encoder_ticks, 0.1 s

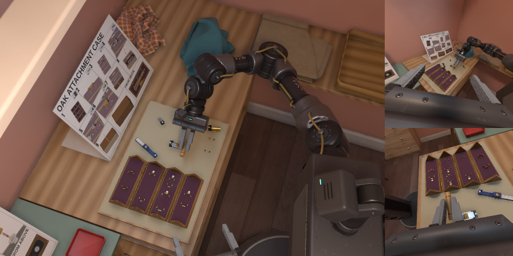R joints 59 64 -48 108 -72 19 -125, 489 -295 88, 12 69 -72, 98 -17 -1, 13. L joints 125 56 -76 144 -42 1 -44, 387 89 409, 42 -83 -37, -90 -42 -8, 110. Torso joints 633. Camera 381 379 1461, 6 -48 -88, -99 -15 2
2716,2771,1504,3279,1226,2269,622,13,3473,2680,1183,3685,1574,2056,1544,110,633

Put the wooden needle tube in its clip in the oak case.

2824,2684,1392,3194,1235,2237,634,0,3474,2680,1183,3683,1574,2059,1544,110,631
